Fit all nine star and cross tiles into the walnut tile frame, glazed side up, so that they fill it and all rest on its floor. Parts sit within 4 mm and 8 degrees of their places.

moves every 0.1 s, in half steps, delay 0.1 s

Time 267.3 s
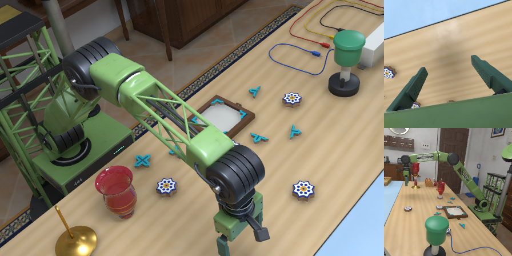C543 R502737404500600500432500427104e422663487

hold
R500498500
R500490500e500490500
R500480500e500480500
R500470500e500468500
R500464500e500462500
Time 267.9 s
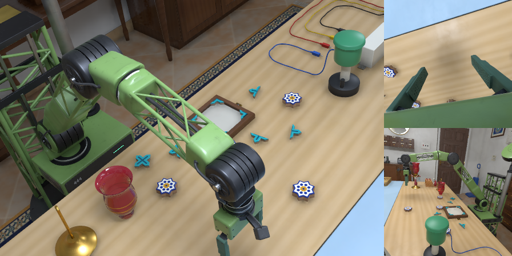C543 R502735404500600500432500427104e422660487

R500454500e500458500
R500446500e500458500
R500452500e500458500
R500456500e500458500
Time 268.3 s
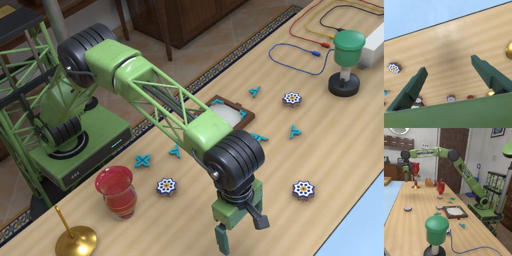C543 R502725404500600500432500427104e422652487

R500460500e500458500
R500460500e500458500
R500460500e500458500
R500458500e500458500
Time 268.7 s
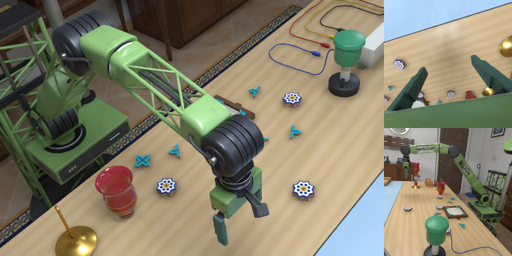C543 R502716404500600500432500427104e422643487

R500458500e500458500
R500458500e500458500
R500462500e500458500
R500458500e500458500
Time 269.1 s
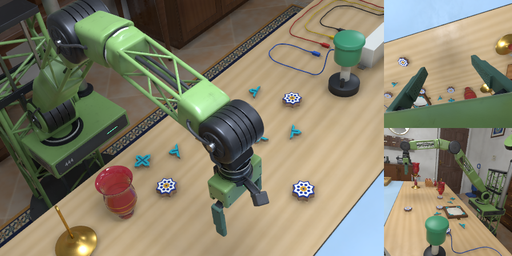C543 R502707404500600500432500427104e422634487

R500458500e500458500
R500456500e500458500
R500458500e500458500
R500460500e500458500
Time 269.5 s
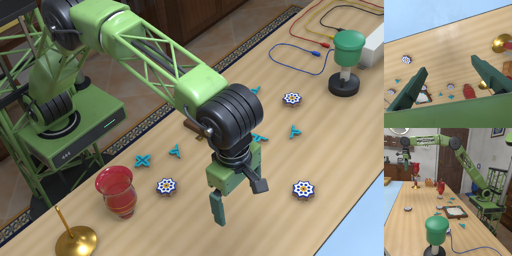C543 R502698404500600500432500427104e422625487

R500460500e500458500
R500460500e500458500
R500458500e500458500
R500456500e500458500
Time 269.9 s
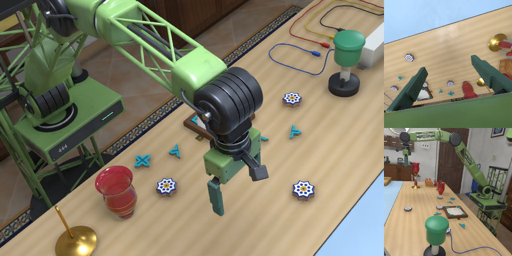C543 R502689404500600500432500427104e422615487

R500456500e500458500
R500464500e500458500
R500472500e501460498
R500482500e501472498
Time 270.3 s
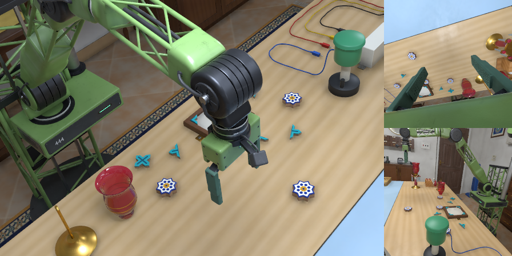C543 R502680404500600500432500427104e422606487

R500490500
hold
hold
hold
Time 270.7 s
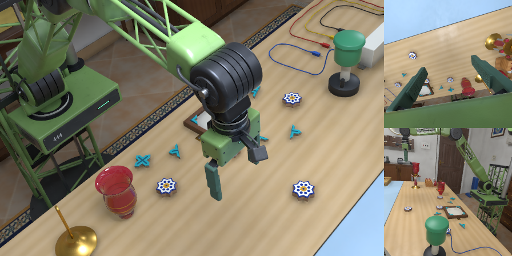C543 R502678404500600500432500427104e422603487

R500500500
hold
B500497505
B500491514
B500483526
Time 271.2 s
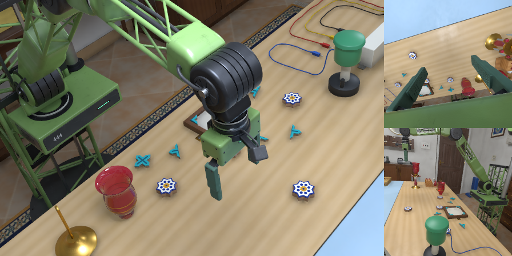C543 R502678404500600500432500427104e422603487

B500475538
B499468549
B497462558
B495457565
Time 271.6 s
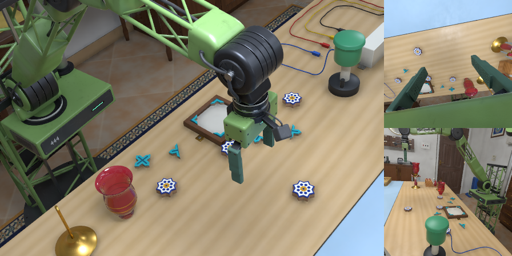C543 R514678416500600500440500420104e425603490

B493453571
B490450576
B486449578
B483450578
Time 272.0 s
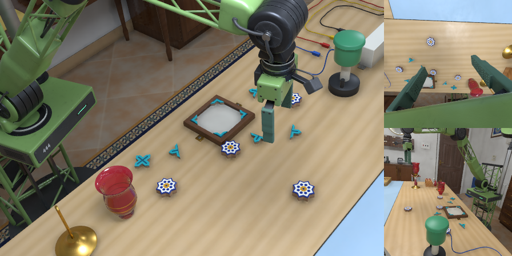C543 R529678445500600500458500409104e427603498

B481453576
B480457573
B479461568
B479466560
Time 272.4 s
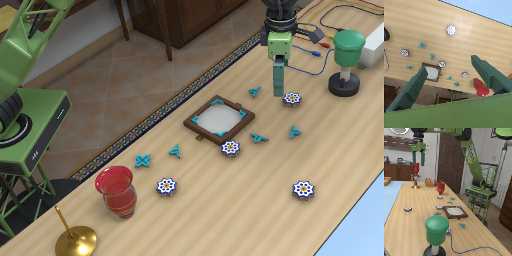C543 R534677482500600500480500402104e422603511

B481473551
B484479541
B488485531
B492491519
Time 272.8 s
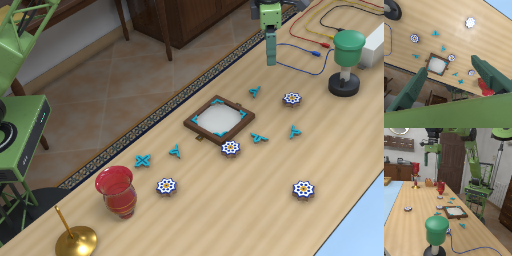C543 R530677510500600500496500400104e416603521

hold
hold
hold
hold
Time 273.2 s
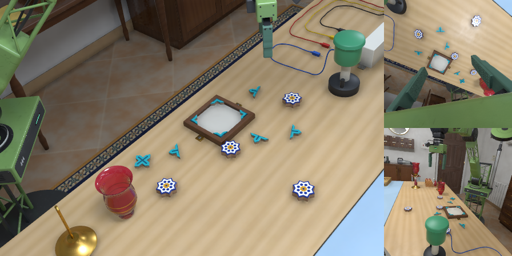C543 R529678516500600500499500400104e414603523

hold
R502502501500500500492
R508516503500502500500
R515532503500504500484
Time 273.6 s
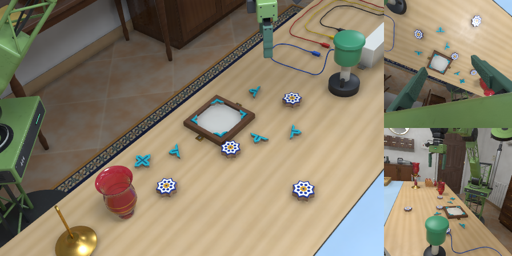C543 R529678516500600500499500400100e414603523

R525550506500508500500
R530564509500510500491
R535580510500510500500
R537590510500512500491
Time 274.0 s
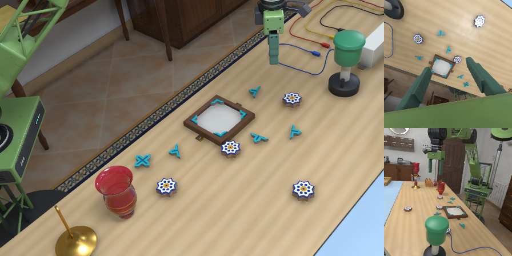C543 R534690517500600500493500400079e419608523

R537594510500512500500
R538596512500512500491
R536596511501510498500
R532596510500510497491
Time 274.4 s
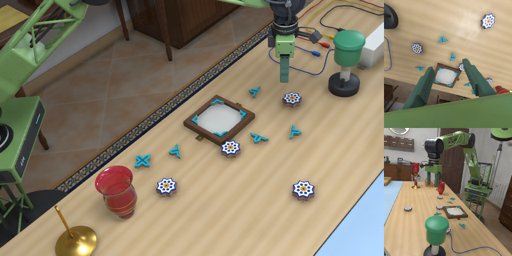C543 R542710520499600500484500401063e429619524

R530596509498510499500
R529596508500508500491
R525600506500508500500
R523598506501508498491
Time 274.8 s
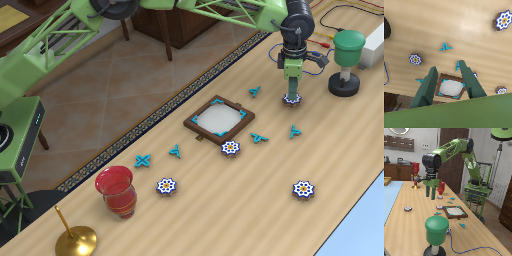C543 R549731521499600500478500403047e438631525

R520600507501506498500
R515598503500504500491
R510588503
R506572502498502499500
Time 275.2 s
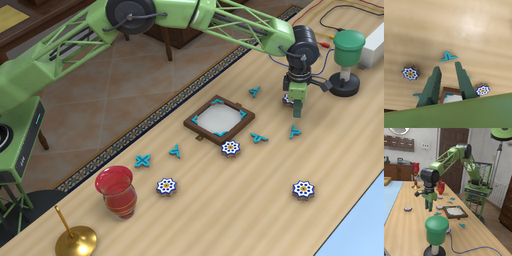C543 R553753523499600500474500404031e446643525

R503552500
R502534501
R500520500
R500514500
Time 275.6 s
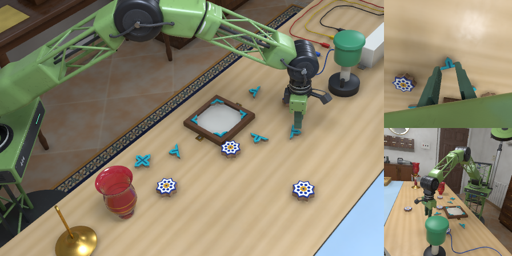C543 R553763523500600499473499404031e449649526

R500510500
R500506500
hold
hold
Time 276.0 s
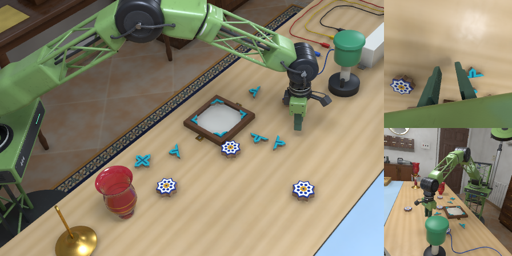C543 R553765523500600499473499404031e450650526

hold
R493490495
R485480487503502500500
R470478476503504500500
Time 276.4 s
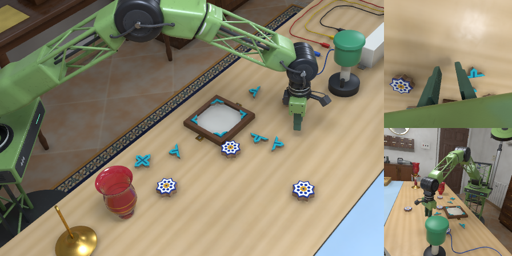C543 R552764522500600500473500404031e450649526

R460486469500506500500
R457494467500506500500
R459502468500506500500
R470510476
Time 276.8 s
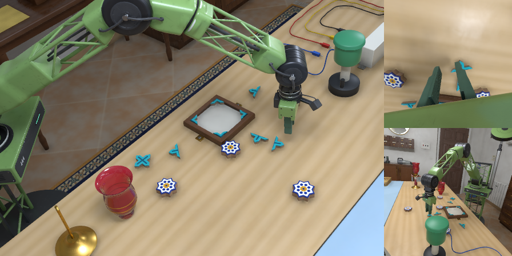C543 R544761516500600501469501405031e445641522

R484514488
R495514494
R497512498
R500508500
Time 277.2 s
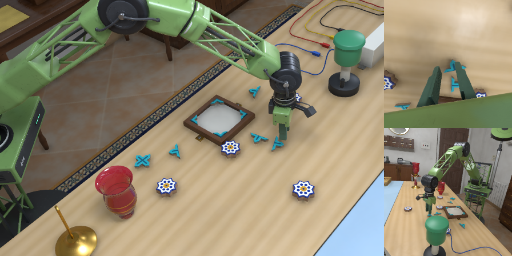C543 R541764513500600500468500405031e443639520

R502506501
hold
hold
hold
R493494495500502500500
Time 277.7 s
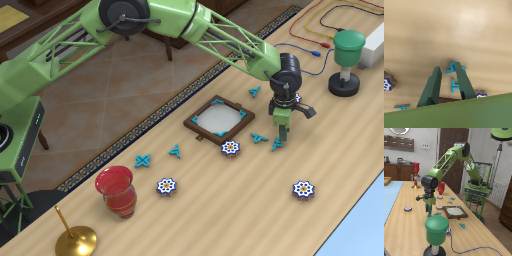C543 R541765513500600500468500405031e444639520

R487488491
R485490490
R490498493
R496506495499502502500
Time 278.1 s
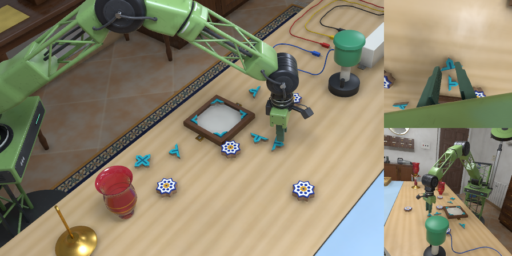C543 R539763511500600500467500406031e442637519

R497510498
R500510500500500500500
R500504500
hold
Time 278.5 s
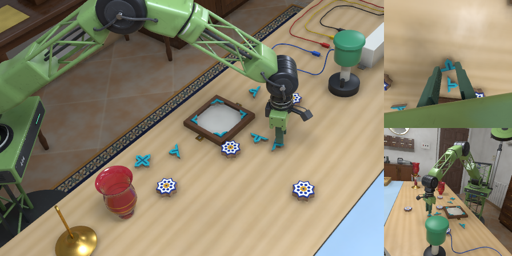C543 R538765511500600500467500406031e442637518

hold
hold
R500518500
R498536499
R498544499
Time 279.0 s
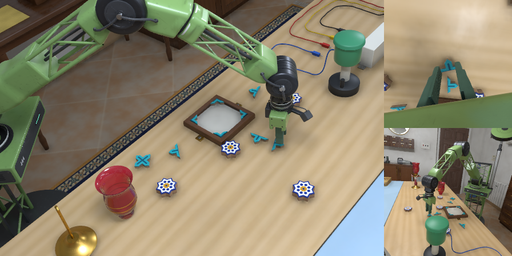C543 R538766511500600500467500406031e443638518

R500536500500500500481
R502524501
R500512500
hold
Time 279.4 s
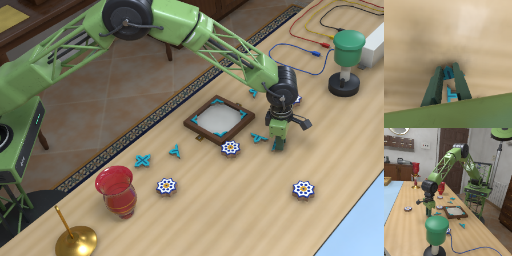C543 R538774511500600500467500406018e445642518

hold
R500500500500500500492
hold
R500498500
